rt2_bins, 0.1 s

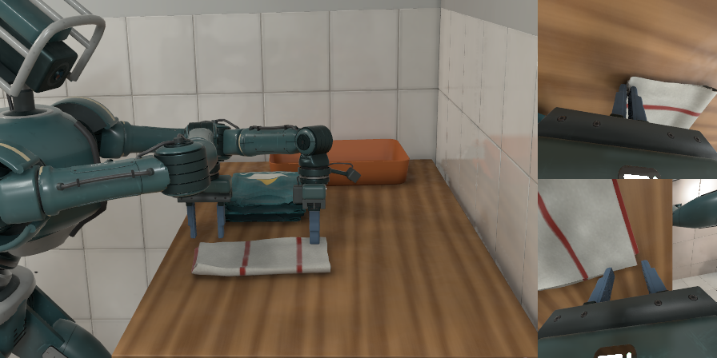R 328 166 33, 0 0 -100, -100 0 0, 48. L 557 172 16, -1 -12 -99, 0 -99 12, 5. Base. Camera 588 -1308 564, -8 96 -27, 100 7 -3

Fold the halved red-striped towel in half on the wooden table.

0 129 128 127 128 128 128 143 128 128 128 128 130 128 254 128 128 128
